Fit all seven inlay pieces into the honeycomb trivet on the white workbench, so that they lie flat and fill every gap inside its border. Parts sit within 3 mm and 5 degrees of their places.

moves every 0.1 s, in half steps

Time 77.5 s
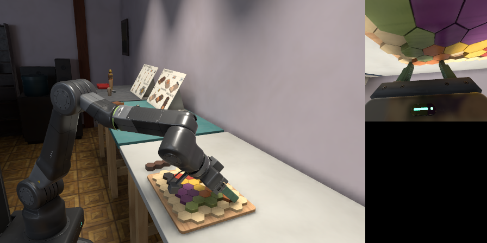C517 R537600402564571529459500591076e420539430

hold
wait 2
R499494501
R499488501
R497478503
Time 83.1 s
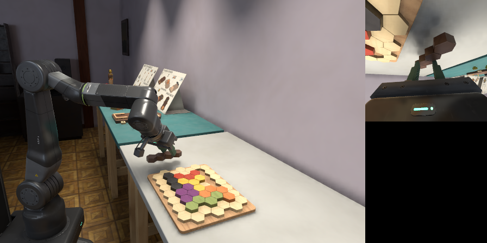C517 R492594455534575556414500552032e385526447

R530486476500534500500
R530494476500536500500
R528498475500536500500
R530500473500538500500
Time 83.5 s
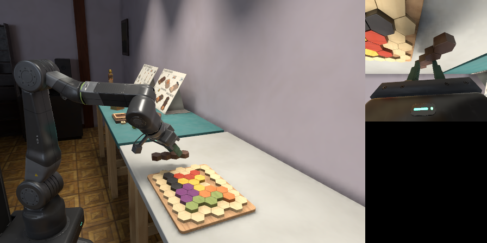C517 R499592449547575546431500572032e384526447

R531500472500538500500
R530498473499538499500
R530500473499536499500
R528500472500538500500
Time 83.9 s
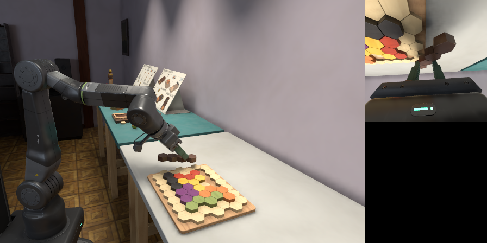C517 R506592443558575531453500588032e384526448

R528500472500538500500
R527498473500538500500
R526498472500538500500
R527498473500536500500
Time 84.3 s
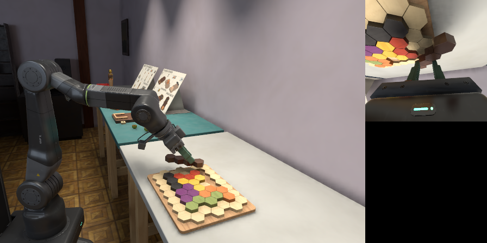C517 R512592437564576513480499598032e386526448

R527500473499536499500
R526500472499538499500
R526498472500538500500
R526498472500538500500
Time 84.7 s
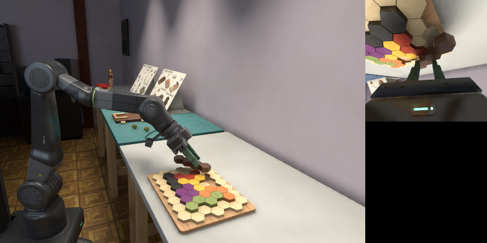C517 R518592431565575495508500600032e391527449

R526498472500538500500
R524498473499538499500
R523500471499538499500
R523502471501536499500
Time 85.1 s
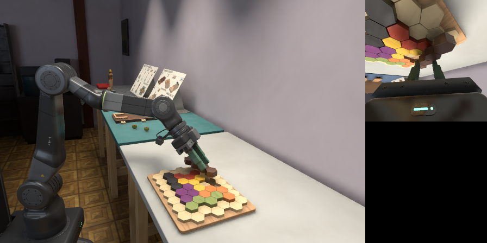C517 R523592425561575477535500594032e398529450

R520504474501534499500
R518506478500530500500
R514506485500522500500
R508506488500516500500
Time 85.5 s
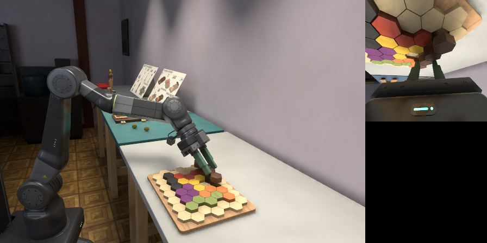C517 R527594420556576465553500585032e406531451

R502502493
hold
hold
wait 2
R496500498
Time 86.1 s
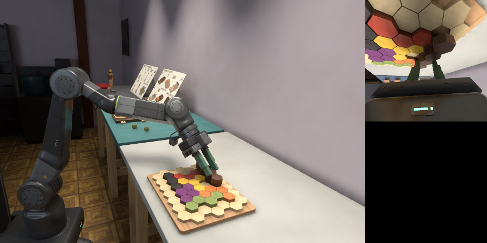C517 R528594419554576462557500582032e408532451

R496504498
R496506498
R497508500
R497508500
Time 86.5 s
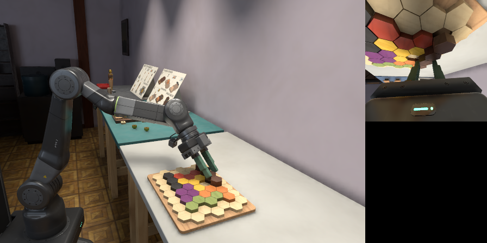C517 R528596419554576463557500582032e408532451

R497510500
R497510500
R499510501
R499510501
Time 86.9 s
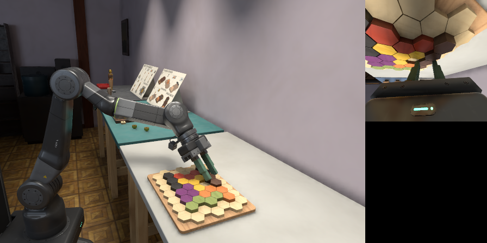C517 R528598419554575462557500582032e408532451

R499510501
R497508500
hold
hold
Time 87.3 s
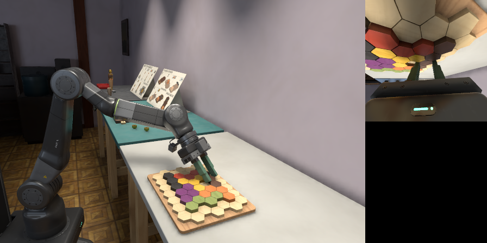C517 R528600419554575463557500582032e408532451

R497500500500500500510
R499498499
hold
R499498501
hold
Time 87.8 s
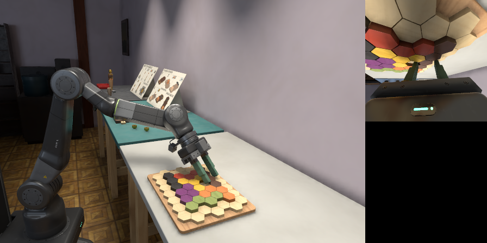C517 R528600419554575463557500582042e408532451

hold
R499494499
R499488499
R497476500
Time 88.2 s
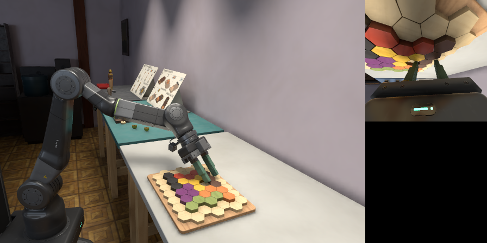C517 R528599419554575463557500582042e408532451

R497460503
R490438507
R481422512
R471418518
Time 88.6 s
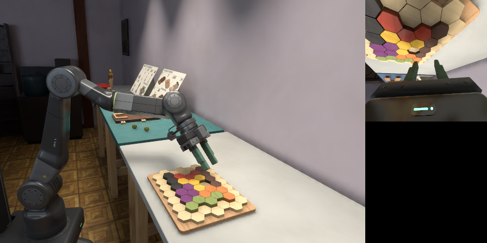C517 R527589420554575463557500582042e404530451

R468424521
R471440521
R475454517
R481470512
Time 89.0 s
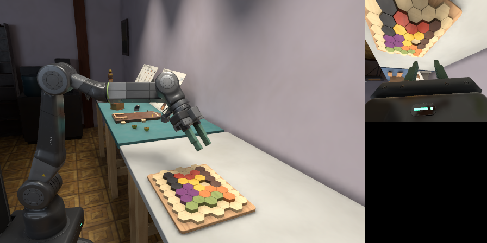C517 R520574424554575463557500582042e397528452

R488482508
R494492503
hold
hold
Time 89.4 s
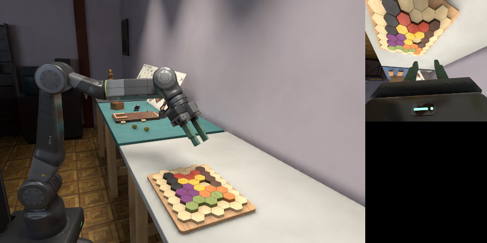C517 R519571425554575463557500582042e396528452

hold
hold
hold
hold
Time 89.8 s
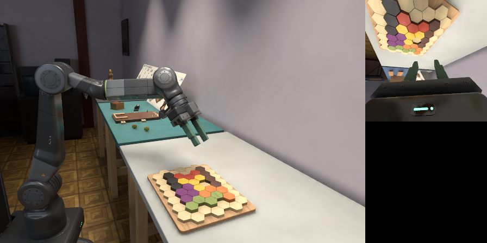C517 R519571425554575463557500582042e396528452

hold
hold
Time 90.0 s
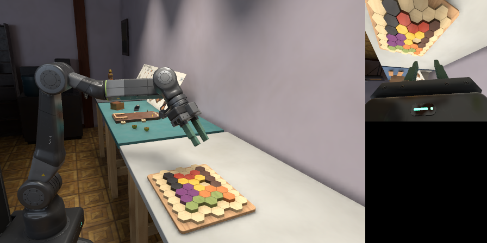C517 R519571425554575463557500582042e396528452

hold
R499498501
done
